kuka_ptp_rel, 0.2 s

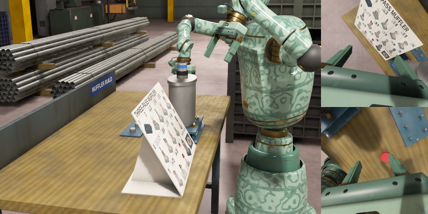R joints 119 40 -114 122 -111 82 10, 431 -146 136, 4 4 -100, 72 -69 0, 70. L joints 103 83 -49 118 -147 137 -5, 442 448 388, 50 16 -85, 30 -95 0, 110. Torso joints 248. Base. Camera 852 1767 602, -15 -95 -28, -99 16 -1

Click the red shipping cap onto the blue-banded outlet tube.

R: PTP_REL {A1 -2.58, A2 3.80, A3 -4.06, A4 -0.19, A5 -3.04, A6 -2.59, A7 -5.32}
L: PTP_REL {A1 0.04, A2 -0.04, A3 -0.01, A4 0.02, A5 -0.06, A6 0.07, A7 -0.01}
